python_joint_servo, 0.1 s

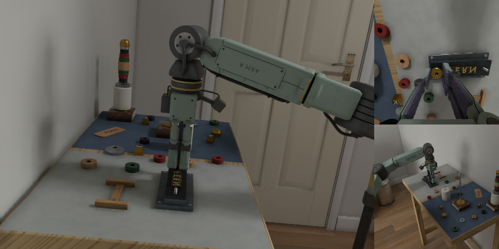R joints -41 102 79 72 82 103 166, 826 48 914, 0 0 -100, 31 95 0, 25. Torso joints 573. Base. Camera 1030 791 1219, -26 -92 -28, -96 25 9
arm.servo_j([-0.721, 1.776, 1.387, 1.249, 1.427, 1.805, 2.893])
arm.gripper.move(0.025)
torso.move(0.573)
base.move(0.000, 0.000, 0.000)

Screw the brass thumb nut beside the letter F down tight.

arm.servo_j([-0.720, 1.776, 1.387, 1.249, 1.428, 1.806, 2.899])
arm.gripper.move(0.039)
